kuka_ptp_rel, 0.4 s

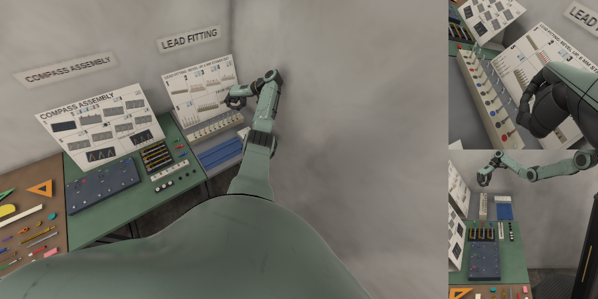R joints 2 55 47 50 -95 -76, 773 144 918, -1 23 -97, 14 96 23, 0, tips 22 50 128, 26 62 130, 8 54 76, -13 51 68. Torso joints 563. Base. Head 14 56. Camera 99 18 1531, 54 14 -83, 25 -97 0

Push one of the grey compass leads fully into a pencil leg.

PTP_REL {A1 -0.06, A2 0.08, A3 -0.64, A4 -0.05, A5 0.40, A6 -0.39}
